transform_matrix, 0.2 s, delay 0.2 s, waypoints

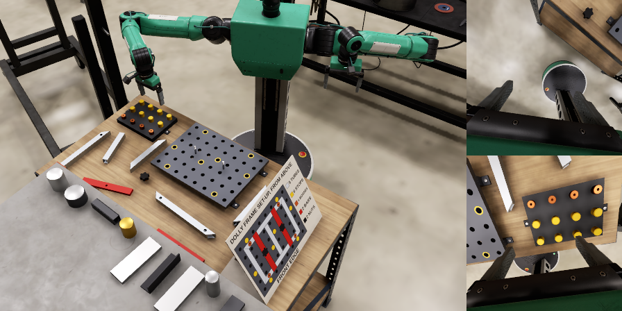R 409 -458 175, 0 4 -100, -43 -90 -4, 110. L 382 333 332, 0 0 -100, 0 -100 0, 110. Base. Camera 1780 252 1411, -66 -17 -74, -22 97 -3
right matrix: 0.901 -0.434 -0.004 0.409 -0.434 -0.900 0.044 -0.458 -0.022 -0.038 -0.999 0.175; gripper: 0.110
left matrix: 1.000 0.000 0.004 0.382 0.000 -1.000 -0.002 0.333 0.004 0.002 -1.000 0.332; gripper: 0.110
base: 0.000 0.000 0.000

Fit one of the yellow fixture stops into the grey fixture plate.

right matrix: 0.910 -0.414 0.002 0.422 -0.414 -0.910 0.012 -0.434 -0.004 -0.012 -1.000 0.157
left matrix: 1.000 0.000 -0.001 0.382 0.000 -1.000 0.001 0.333 -0.001 -0.001 -1.000 0.332
